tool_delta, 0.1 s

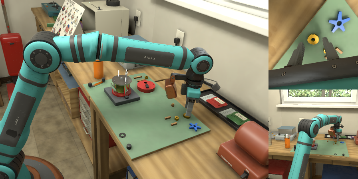R 261 572 800, 0 100 0, -15 0 -99, 46. Camera 621, 3 52 85, 100 -6 0

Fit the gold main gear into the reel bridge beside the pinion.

R500500504
